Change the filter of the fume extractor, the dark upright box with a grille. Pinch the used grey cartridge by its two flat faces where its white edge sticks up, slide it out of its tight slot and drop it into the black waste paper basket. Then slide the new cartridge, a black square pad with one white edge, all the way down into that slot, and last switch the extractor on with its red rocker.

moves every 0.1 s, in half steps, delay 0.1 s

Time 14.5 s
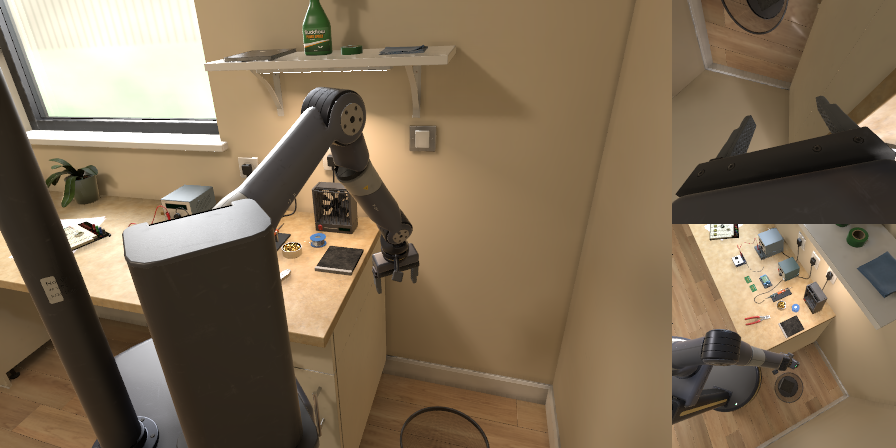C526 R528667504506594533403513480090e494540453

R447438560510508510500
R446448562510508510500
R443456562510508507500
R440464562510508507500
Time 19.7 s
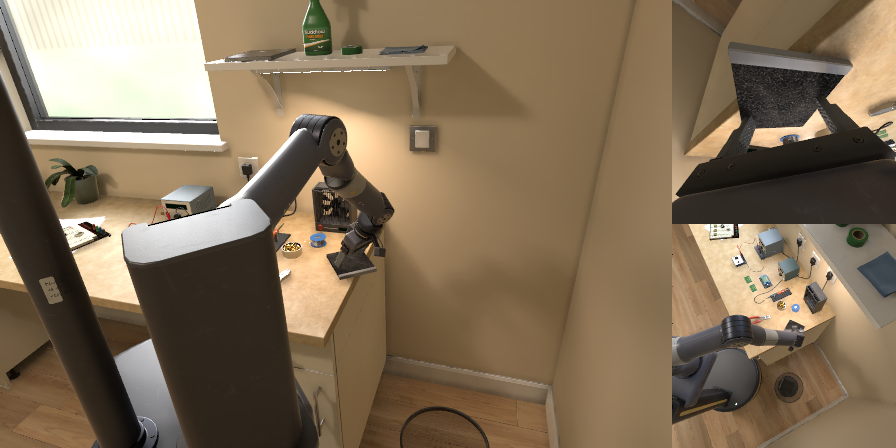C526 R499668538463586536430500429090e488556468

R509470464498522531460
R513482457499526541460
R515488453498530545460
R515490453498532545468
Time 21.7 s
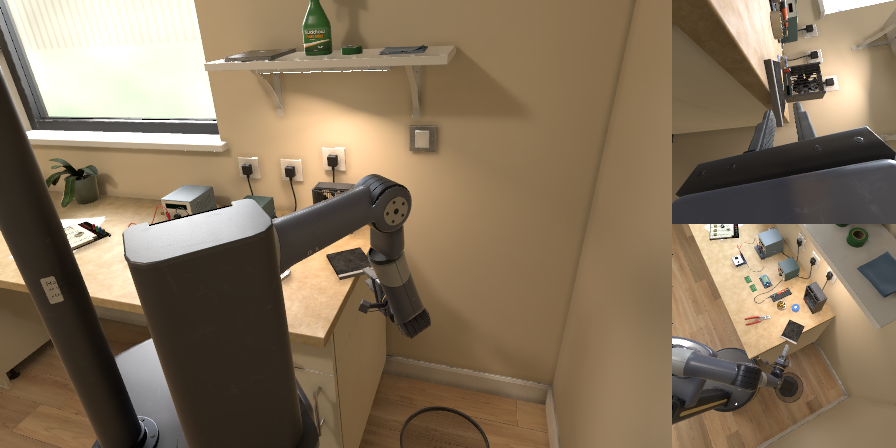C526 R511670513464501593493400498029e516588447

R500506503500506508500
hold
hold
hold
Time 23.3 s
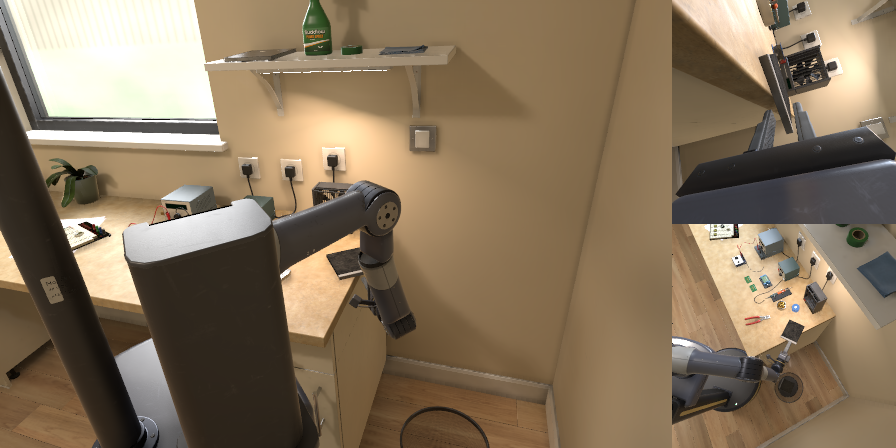C526 R509671521469500595499400499029e512590453

hold
R497500503
R499500499500502500497
hold
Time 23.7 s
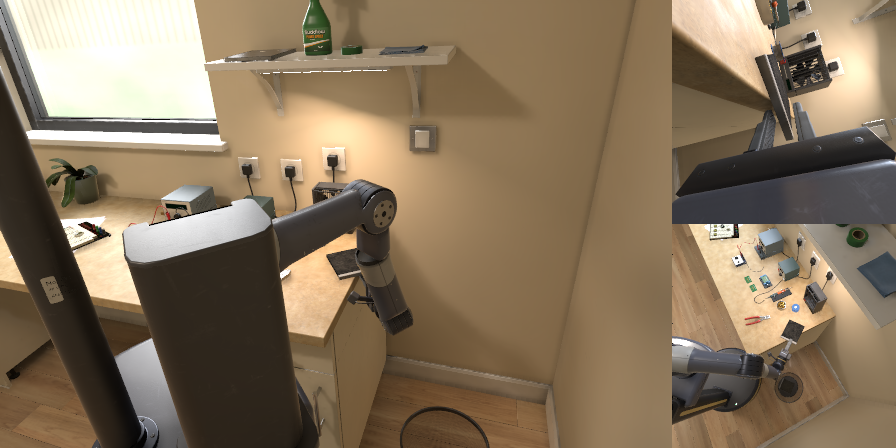C526 R508671524469500595499400499029e510590454

R499498499500500500497
R500498500500500500497
R500498500500500500497
R499498499500500500497
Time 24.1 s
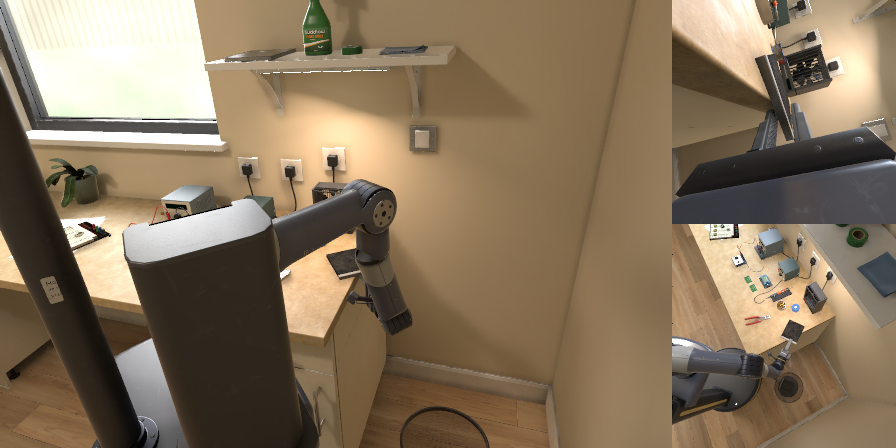C526 R508671524470500595499400499023e510590455

R499498499500500500497
R499500499500500500497
R499500499500500500497
R499498499500500500497
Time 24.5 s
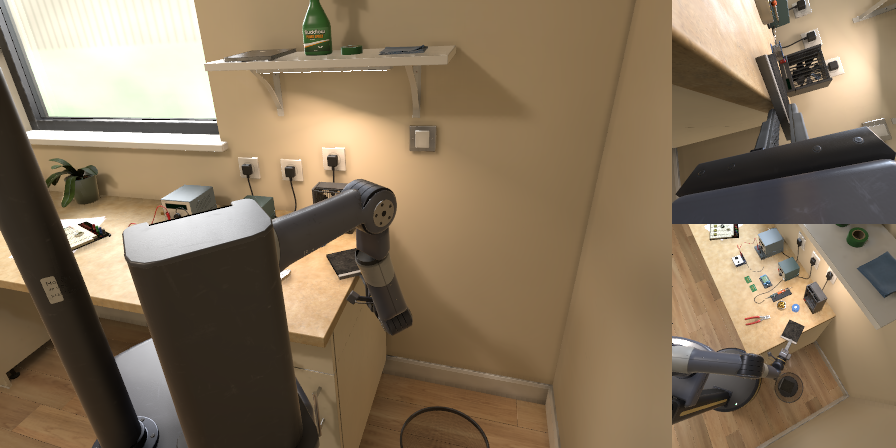C526 R508671524470500595499400499017e510590455

R500498500500500500497
R500498500500500500497
R497500500500500500497
hold
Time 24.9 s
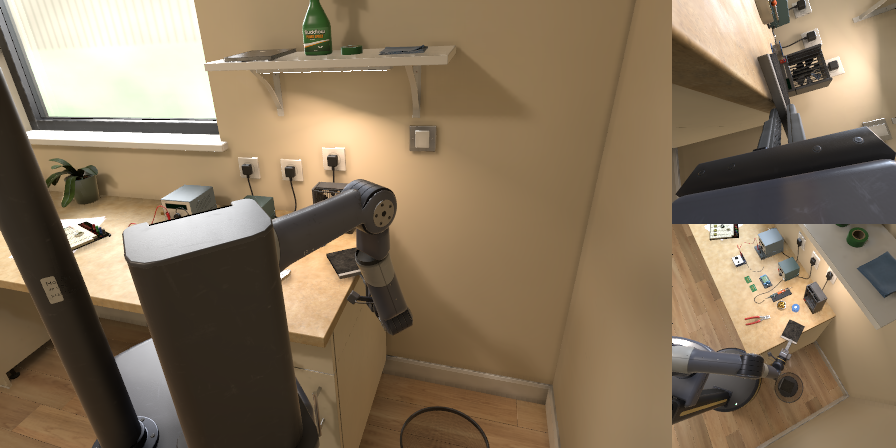C526 R508671524470500595500400500012e510590454

R499496499
R500484497
R500470497
R501454496
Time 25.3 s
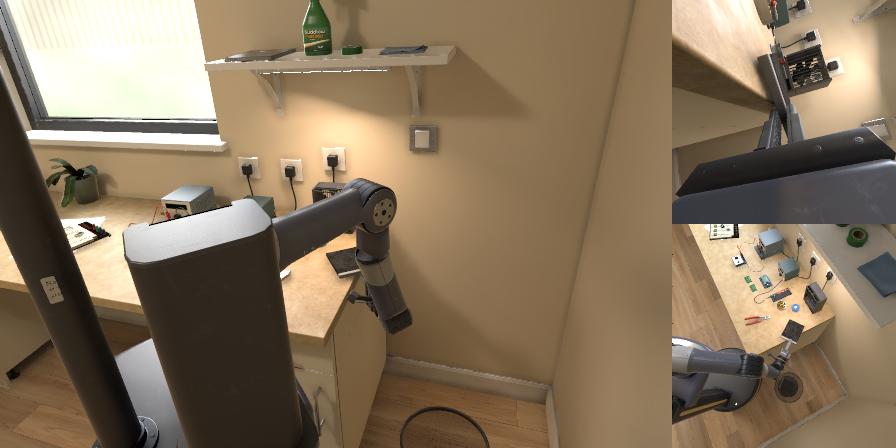C526 R508670524470500595500400500011e510589454

R501444493
R503436489
R503438489
R501460493
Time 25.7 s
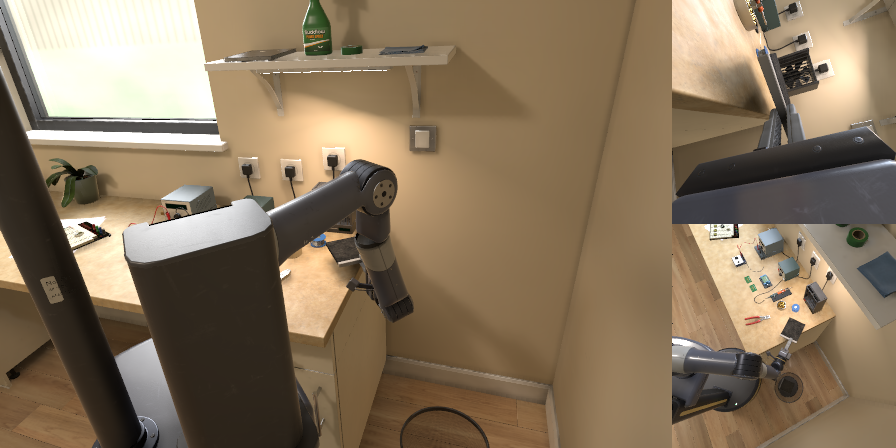C526 R509659522470500595499400500011e511577453

hold
hold
R497498500
R496494501499498499500
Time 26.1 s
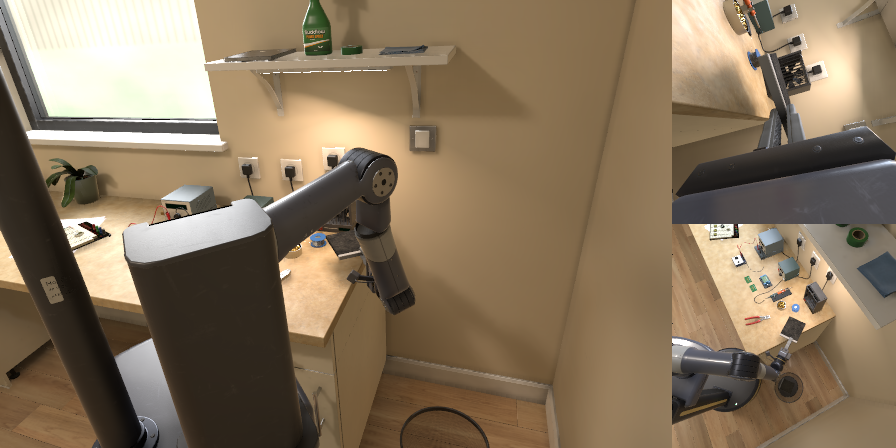C526 R509654521470500595500400500011e511572452

R488470516484498502500
R477446530469496503500
R471432536463494504500
R471432536460494504500
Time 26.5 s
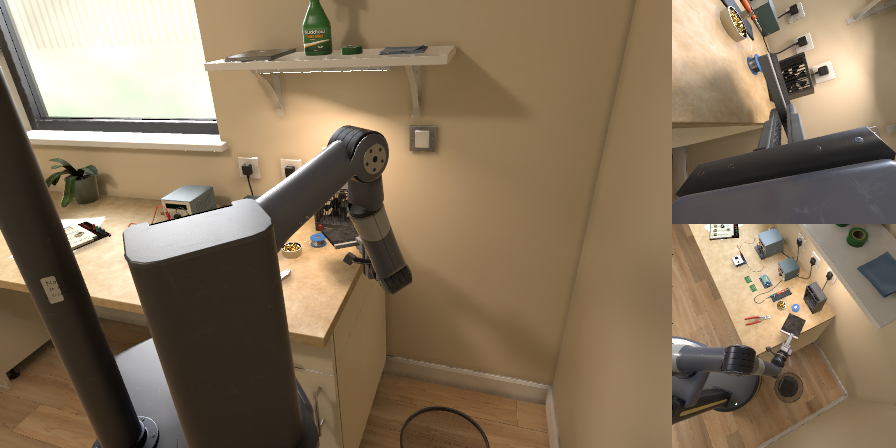C526 R506646526467514594501401515011e507562453

R472432534460496504500
R472432532462496502500
R472434534465498502500
R475438537465500502500
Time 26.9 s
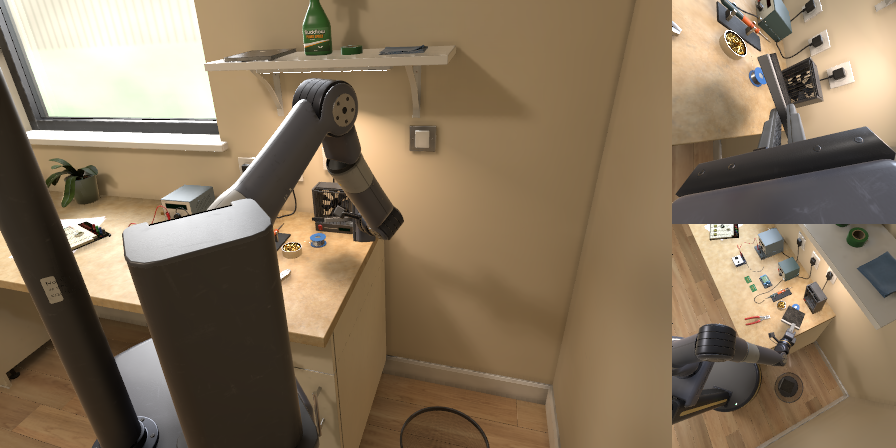C526 R500632533464539585502410543011e493539452

R475442537466502501500
R477446539467504499500
R478450540469508498500
R480452541470512496500
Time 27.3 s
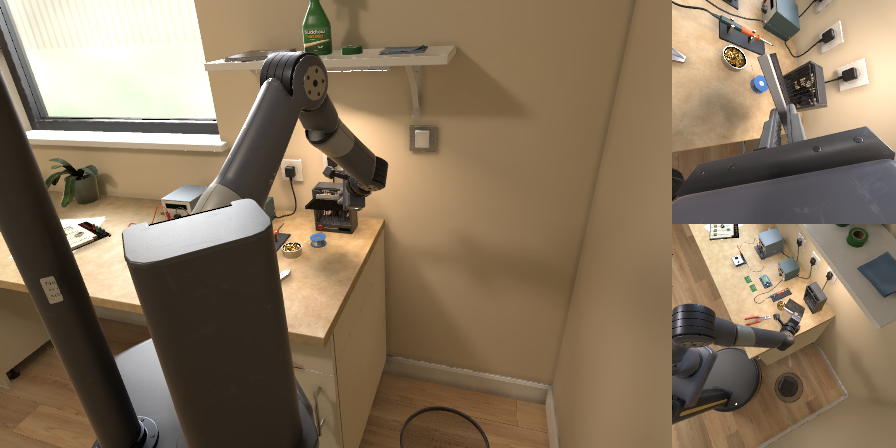C526 R495619542466559573503423564011e480526451

R480454541472514495500
R481458543474516495500
R482462544476518493500
R482466544477520489500
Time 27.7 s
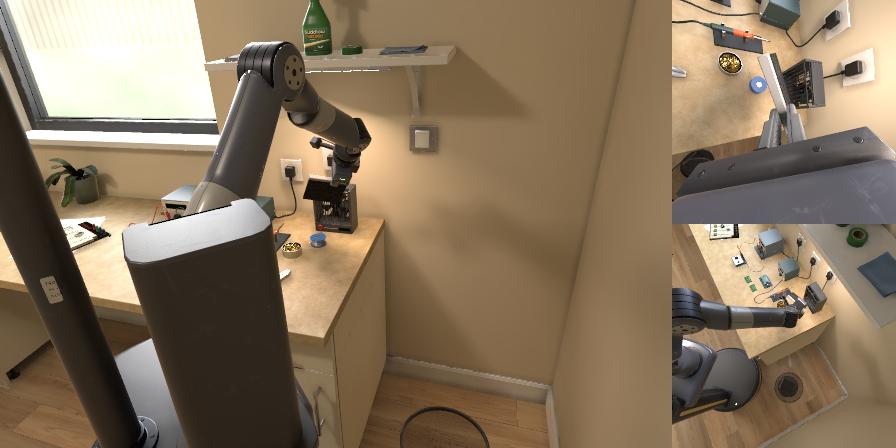C526 R490609553478576561509440579011e469522453

R484470546477522486500
R485472547480524486500
R487472548480526486500
R487472548479526485500
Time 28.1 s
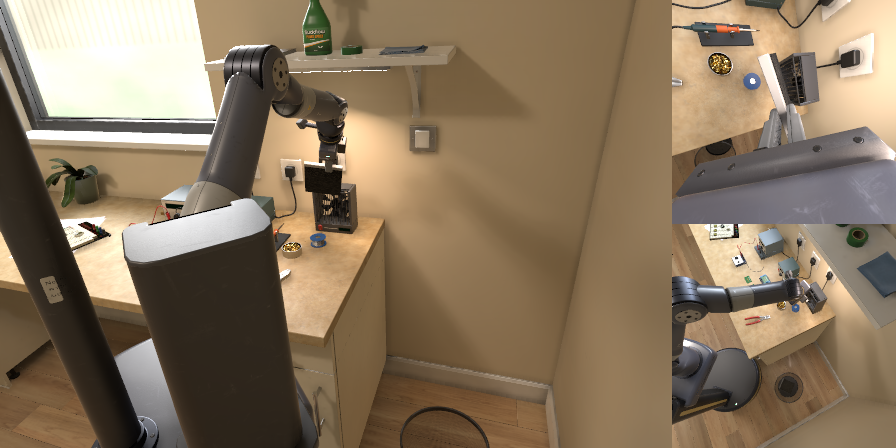C526 R487603562493586551517450585011e464523458

R487474546480526483500
R487474543483524486500
R492482526490516490500
hold
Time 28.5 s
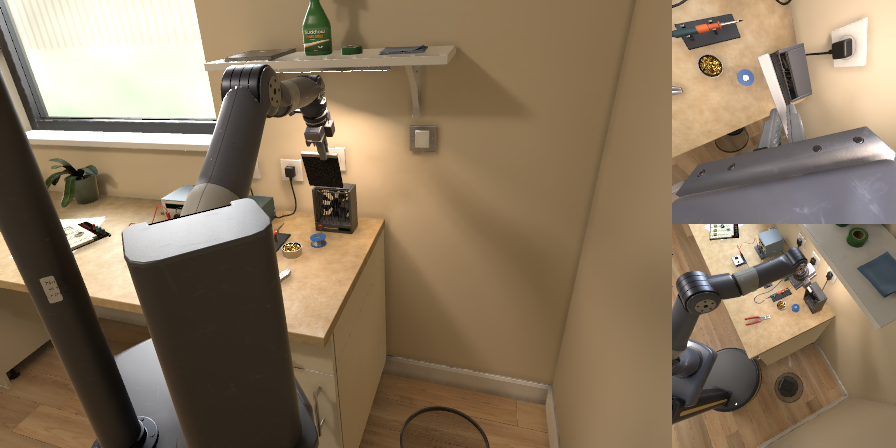C526 R484598572511592538528461588011e458532468

hold
hold
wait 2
R501498496
hold
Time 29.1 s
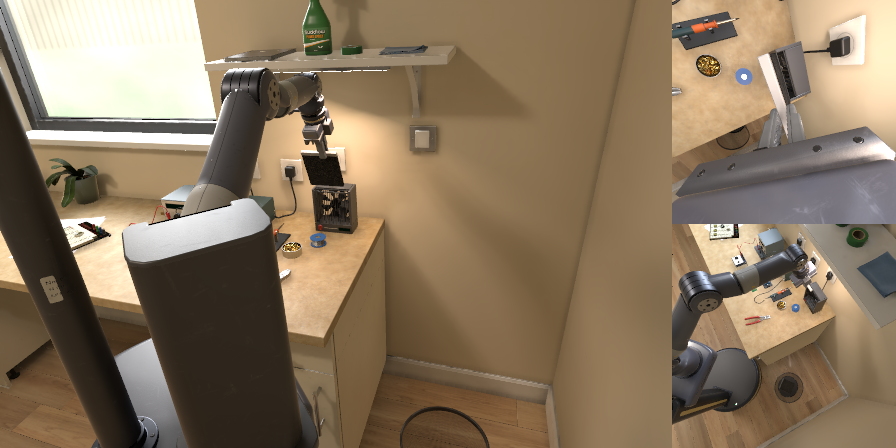C526 R484598573512592537529461587011e457534469

hold
hold
R510504513499500501496
R517510528499500501509
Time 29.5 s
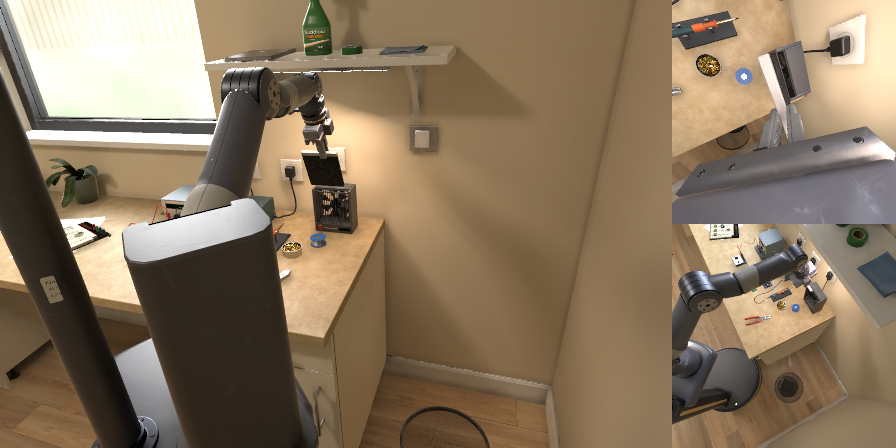C526 R485598573512592537529461587011e457533469

R516518529
R509520522
R503520511
R501518501
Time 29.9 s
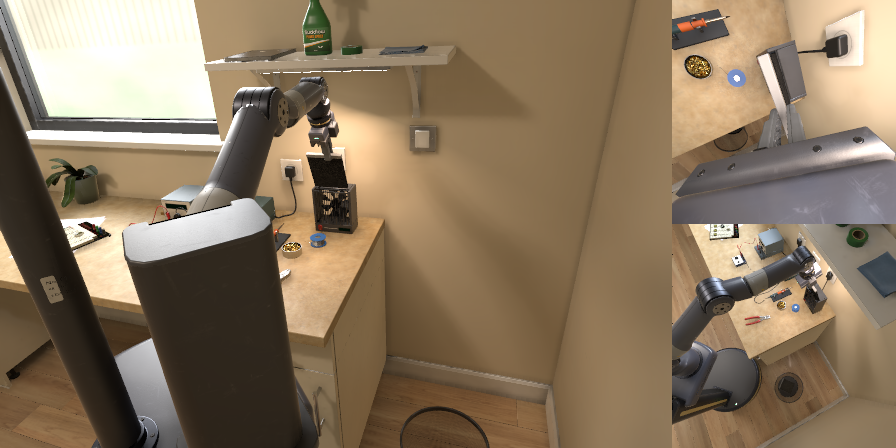C526 R488602579512592536529462588012e460544475

R499514496
R499512496
R497508494
R497508492
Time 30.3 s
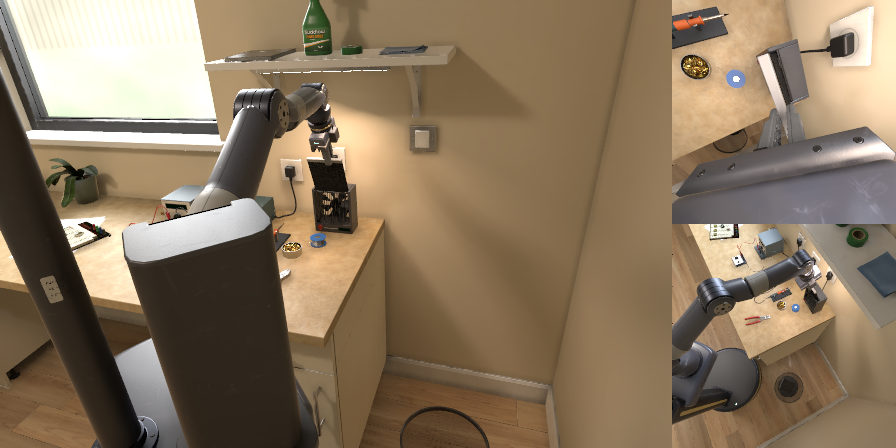C526 R488606578512592537529462588012e460544475

R499506496
R500508500
R501506501
hold
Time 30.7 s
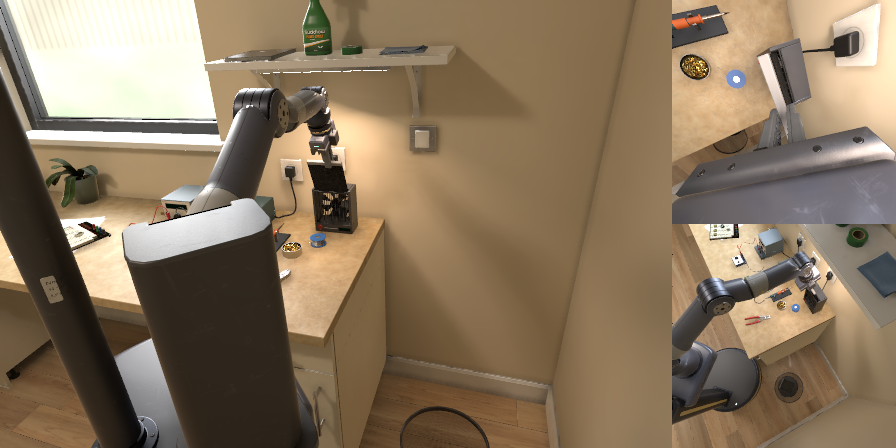C526 R488608578512592537529461588012e460544475

hold
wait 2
R503494506
R504492513501500499500
R505492515
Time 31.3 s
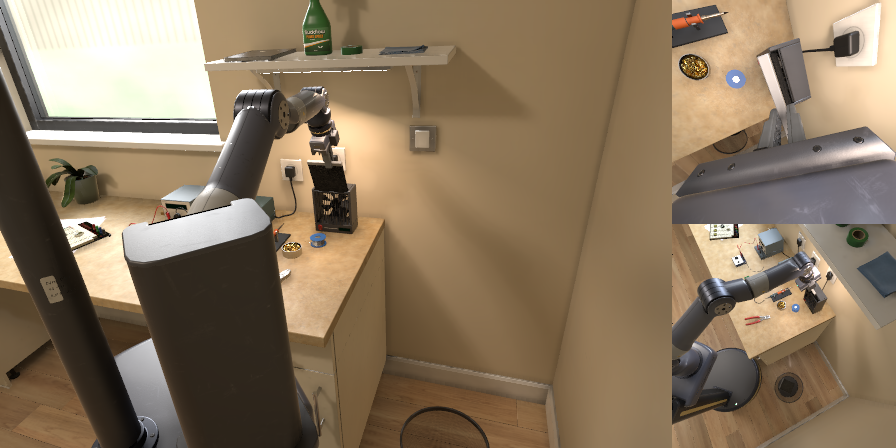C526 R488607579512592537529462588012e460546476

R505492515504500499509
R506494517
R505496515504500499509
R505500515506500500509
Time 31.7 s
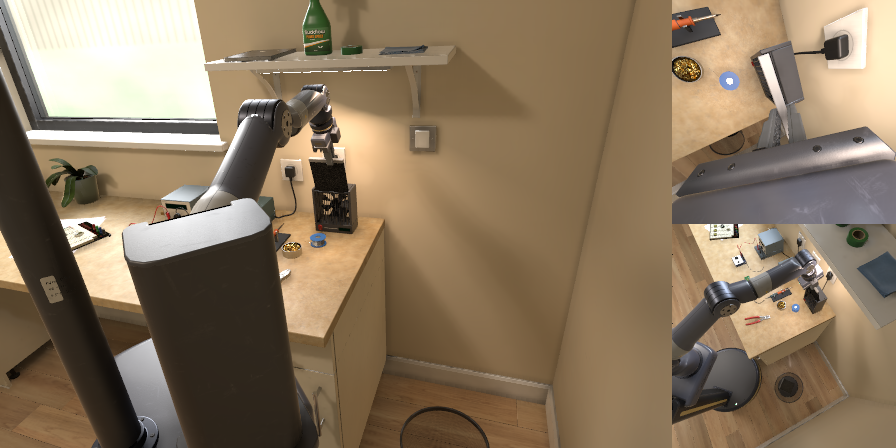C526 R489606583513592538529460587013e461551479

R505504515507498498509
R506512514506498497509
R506516514504500499509
R503510508504500499509
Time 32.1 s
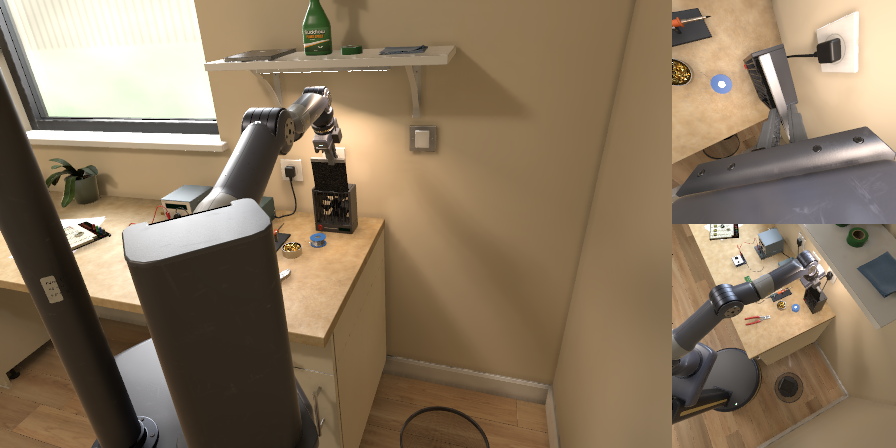C526 R490608586513590541527457586015e461555480

R501502501503500500500
R500494497501500501509
R500498497500500500500
R499500499
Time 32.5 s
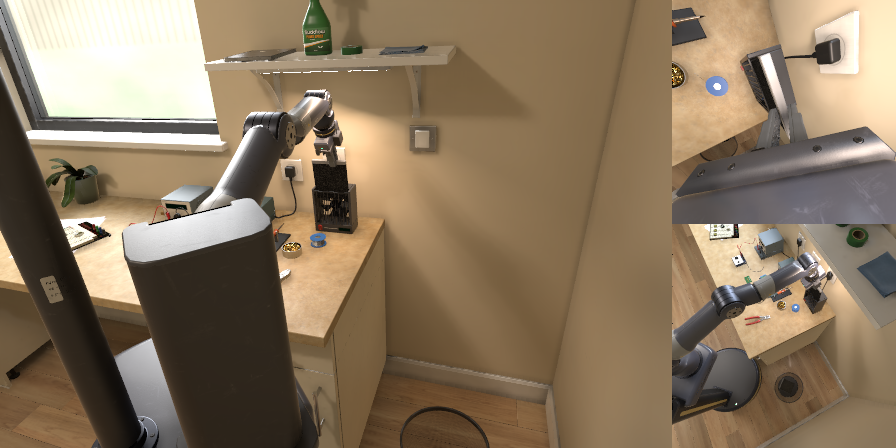C526 R491609588513590542528456585015e462557481

R500514503501500499500
R503530506504500499500
R503544508
R503552506
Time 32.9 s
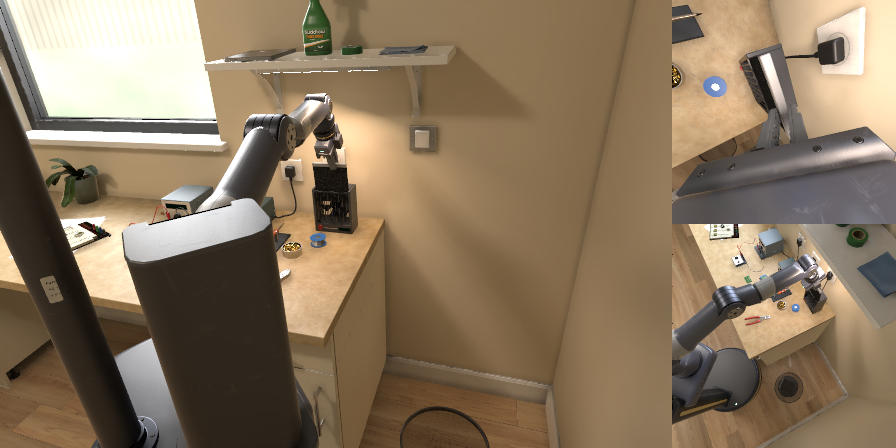C526 R491614589514589543527454585016e462560482

R501558504500500500509
R500556503
R501548501
R500538500
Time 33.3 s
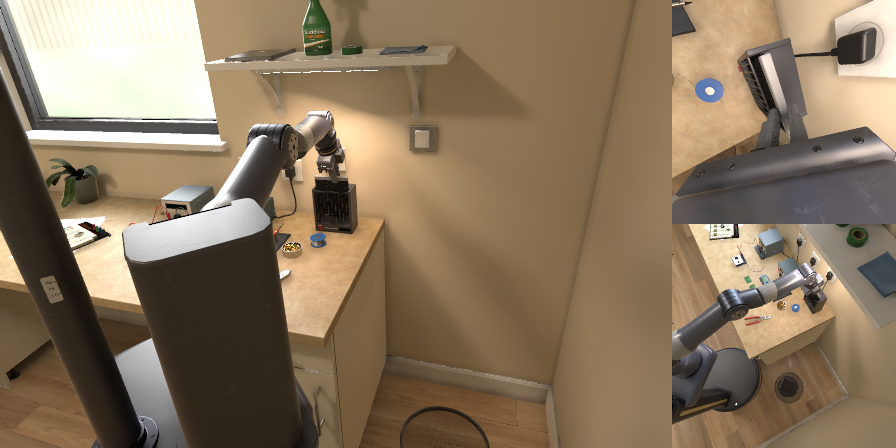C526 R492627590514589543527455585016e462566484

R500526497
R500516497
R500506497
hold
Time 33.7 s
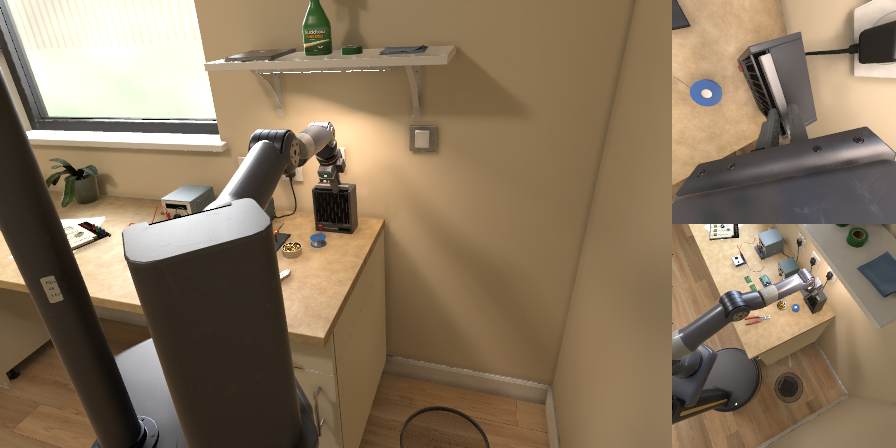C526 R492632591514589544527454585016e462567484

hold
hold
R500504497499500501512
hold
hold
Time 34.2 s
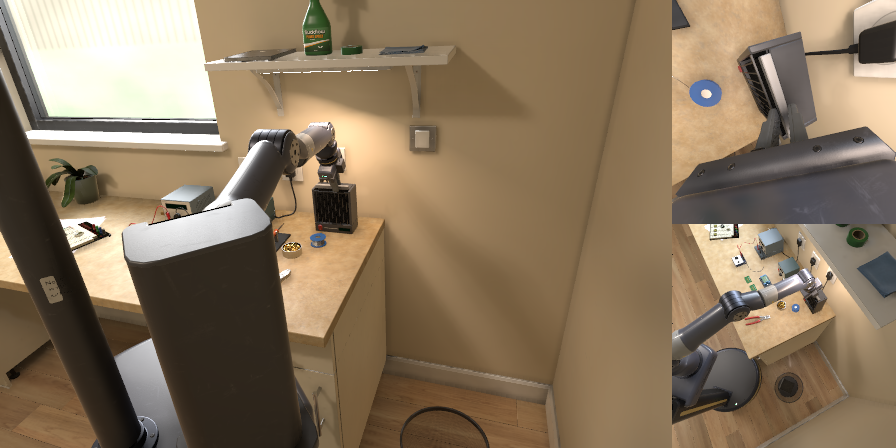C526 R492632590514589543527454585023e462568484

hold
R496486493
R494466483501500499500
R488458478500496494511
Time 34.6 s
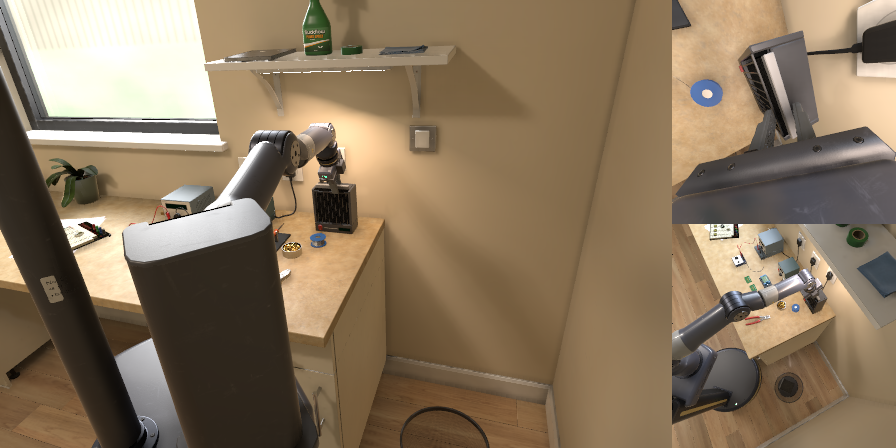C526 R492632590514589543527455585028e462567484

R481468476496490490500
R473486479494484483500
R469498481493478479500
R466506481492474476500
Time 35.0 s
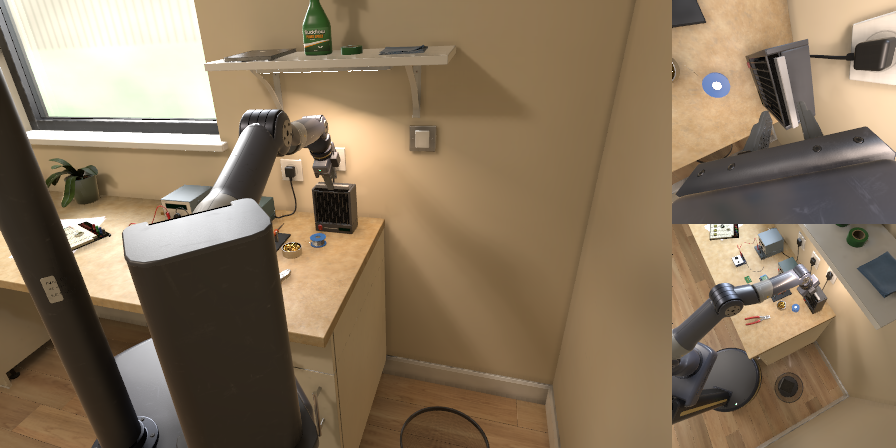C526 R488626586517589543518455587039e459555481

R466510481491474475500
R464510482491474475500
R466512484491474475500
R469516486491474475500
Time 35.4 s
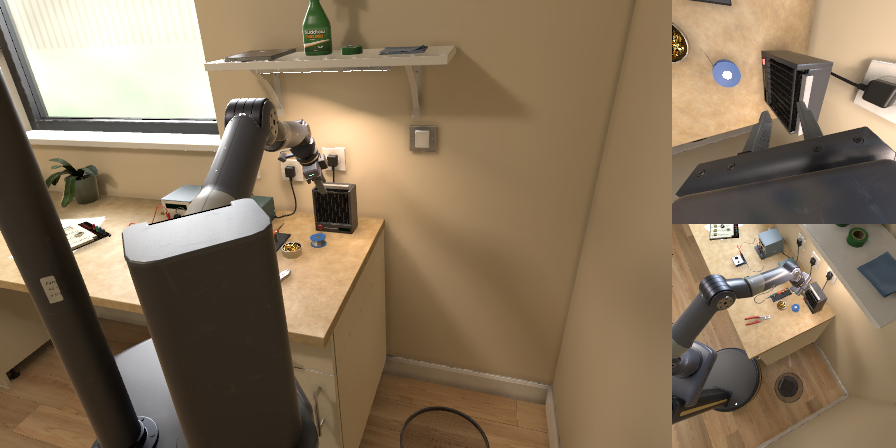C526 R480628582526587541492459591039e453549480

R473524491491474475500
R474534498494474475500
R482542502492474476500
R485550507491474475500
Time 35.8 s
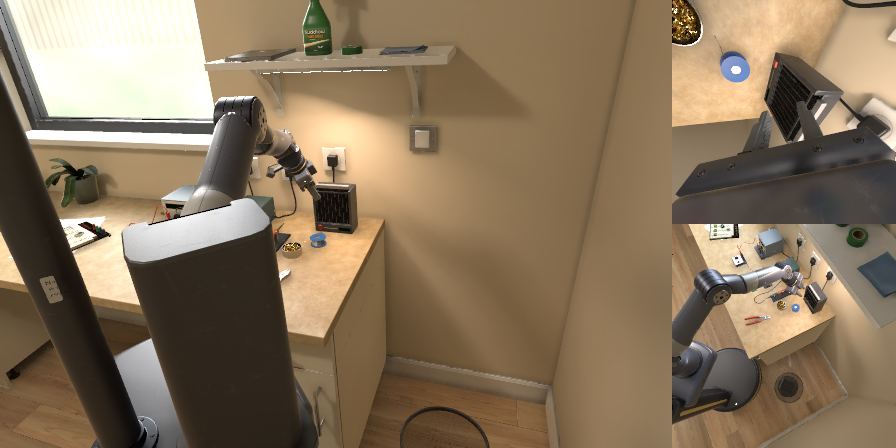C526 R473635581535584542465470589039e446550481

R490558513492474473500
R492566517491474475500
R495572520491474475500
R496572521494474475500
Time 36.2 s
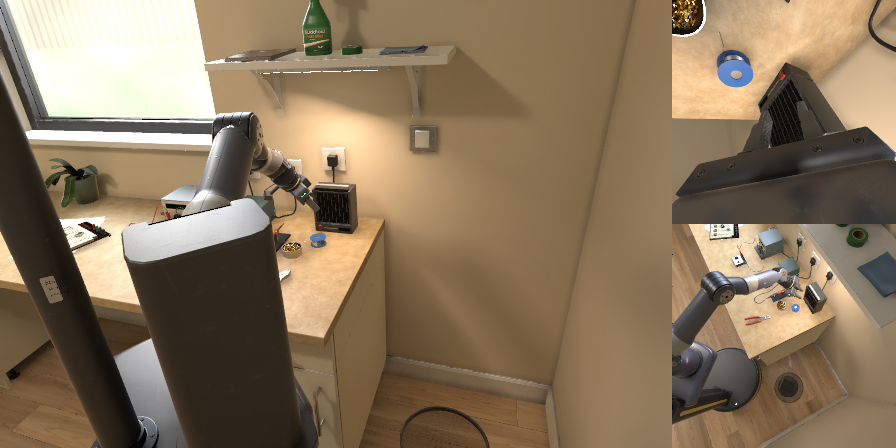C526 R471647584542580543445484582039e444559485

R495572523494472475500
R496556516494478480500
R499524507
R500502500
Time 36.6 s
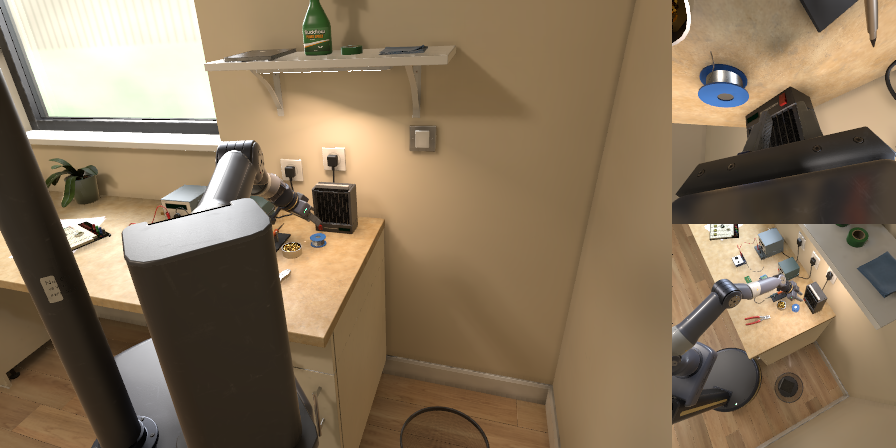C526 R470662589547574547430499571039e442575488

hold
hold
R510512513
R517526525
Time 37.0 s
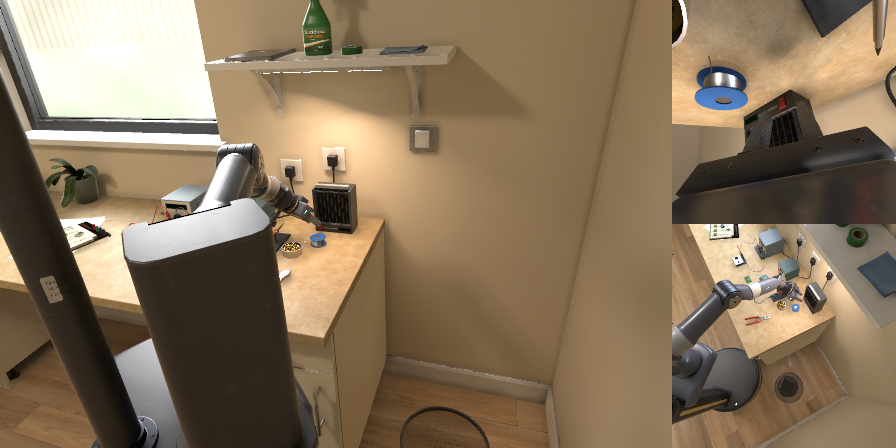C526 R471662589547574548429500570039e442578489

R519530524
R513518515
R507508504
hold
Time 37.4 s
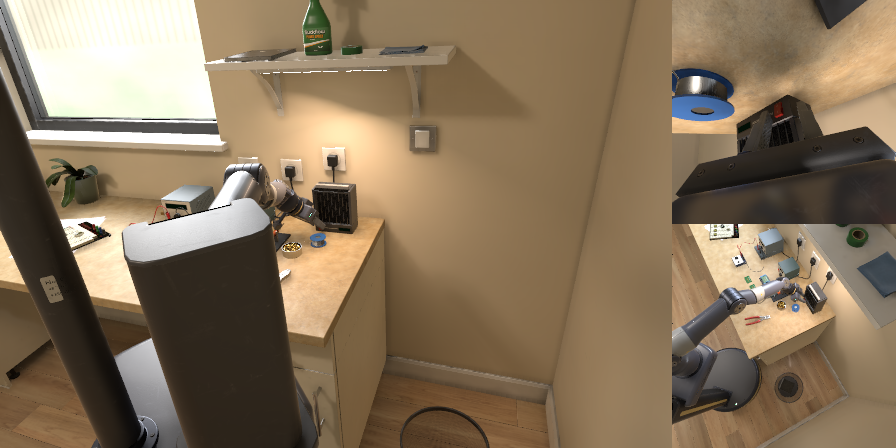C526 R474667594547574548429500571039e443588489

R497498494
R493498490
hold
R496498496
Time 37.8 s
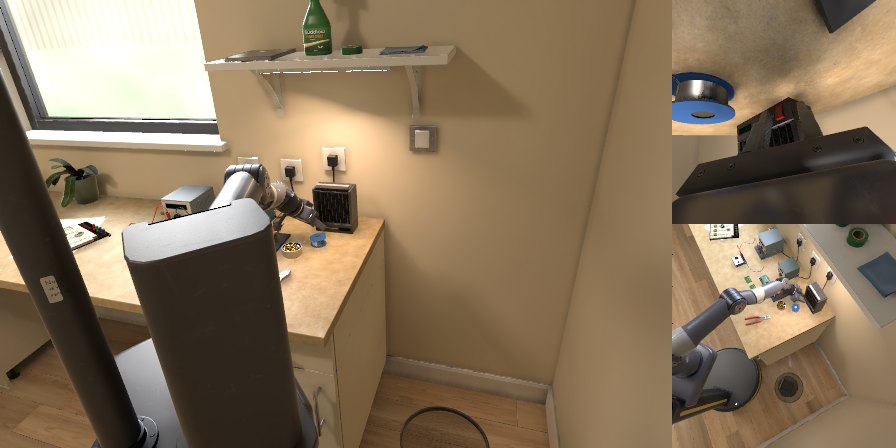C526 R473668593547574548429500571039e443587489

hold
R500498497500502500493
hold
R500498497500500500493
